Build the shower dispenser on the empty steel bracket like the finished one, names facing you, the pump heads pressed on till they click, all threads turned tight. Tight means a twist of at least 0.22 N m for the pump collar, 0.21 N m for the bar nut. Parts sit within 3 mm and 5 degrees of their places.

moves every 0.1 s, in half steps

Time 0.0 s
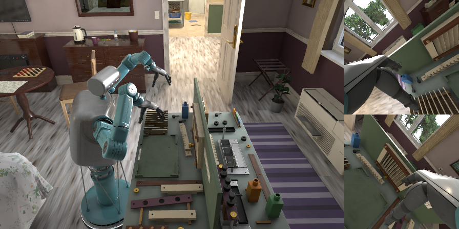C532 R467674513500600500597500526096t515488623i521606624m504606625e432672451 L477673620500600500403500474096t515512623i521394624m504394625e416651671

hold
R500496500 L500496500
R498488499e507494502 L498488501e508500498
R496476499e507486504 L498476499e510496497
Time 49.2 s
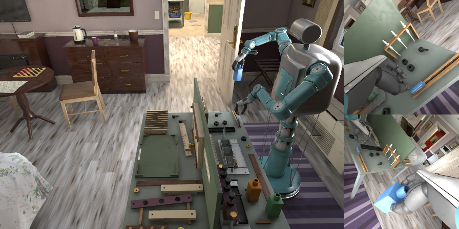C532 R638695739500600500410500456047t515515625i521578625m504578625e726631769 L622738629500600500600500500014t515468624i521439625m504438625e659690556

L500510500
hold
hold
hold
L500524500t500502500i500498500m500498500
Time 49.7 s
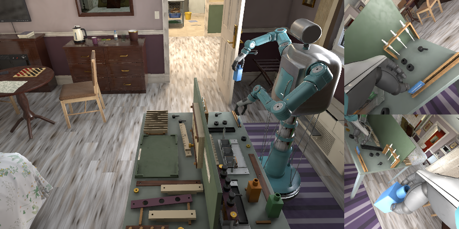C532 R638695739500600500410500456047t515515625i521578625m504578625e726631769 L622740629500600500600500500014t515468624i521439625m504438625e660690556

L500548500
L500560500
L500560500
L500546500e506510506
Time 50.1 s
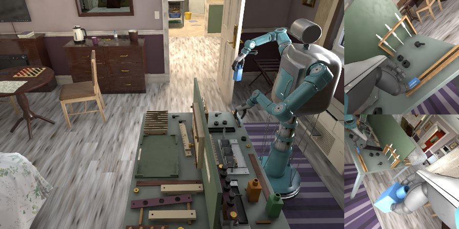C532 R638695739500600500410500456047t515515625i521578625m504578625e726631769 L622751629500600500600500500018t515470624i521437625m504437625e663694557

L500530500
L498516500
L502510502502500498500
hold
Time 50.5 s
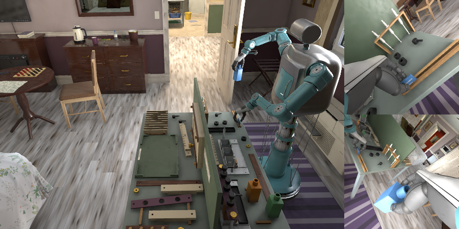C532 R637695739500600500410500456047t515515625i521578625m504578625e726631769 L622756629500600500600500500018t515470624i521437625m504437625e664695558

hold
hold
Lt500495500i500504500m500505500
hold
Lt500495500i500504500m500505500
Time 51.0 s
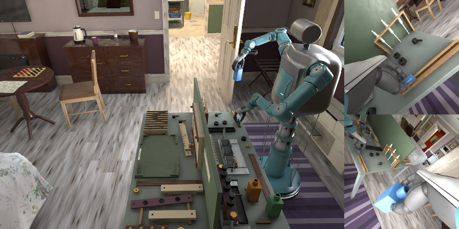C532 R638695739500600500410500456047t515515625i521578625m504578625e726631769 L622756629501600500600499500011t515466624i521440625m504441625e664695558

Lt500495500i500505500m500505500
Lt500496500m500505500
Lt500496500i500505500m500505500
Lt500495500i500505500m500505500
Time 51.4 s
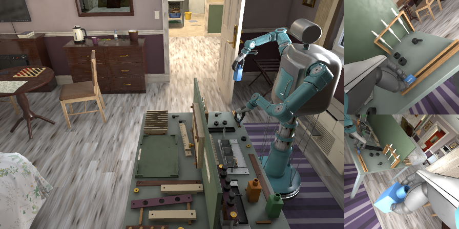C532 R638695739500600500410500456047t515515625i521578625m504578625e726631769 L622756629501600500600499500003t515463625i521445626m504445626e664695558

Lt500500499i500505500m500501500
Lt500496499i500502499m500502499
L500502500t501492497i499503498m500502498
L500488498
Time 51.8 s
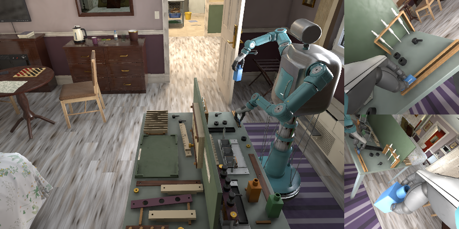C532 R638695739500600500410500456047t515515625i521578625m504578625e726631769 L622756629501600500600499500002t515463625i521446626m504446626e664695558

L498460494t501491498i499504499m500503499
L489448469498498502500
L476460428496498504500t500493498i500505498e497468438
L465476394494498504500e505462417
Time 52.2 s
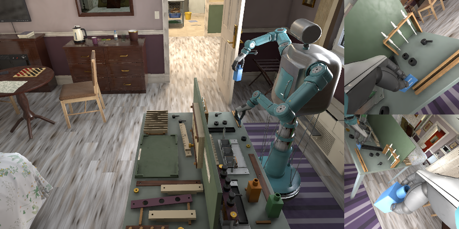C532 R638695739500600500410500456047t515515625i521578625m504578625e726631769 L619747618498600499600502501001t515462625i521446626m504446626e663691551

L460482381494498504500e515460413
L460486381492498505500e521460416
L460486381492498505500e526458422
L462486381492498503500e530456427
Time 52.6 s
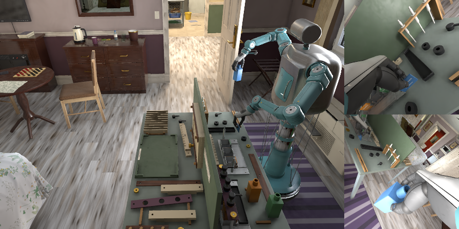C532 R638695739500600500410500456047t515515625i521578625m504578625e726631769 L610744593495600493600505503001t515462625i521446625m504446626e667682533

L462486381494498504500e533456433
L460488381494498504500e533458441
L460488381494498504500e532460447
L460486381492498505500e529460456
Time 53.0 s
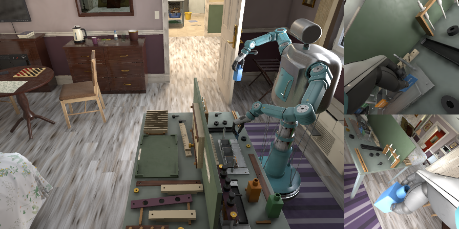C532 R638695739500600500410500456047t515515625i521578625m504578625e726631769 L602741567492599489600508503001t515462625i521446625m504446626e674673520

L462488381492498505500
L463488389494498504500
L468490404494498504500
L478498430
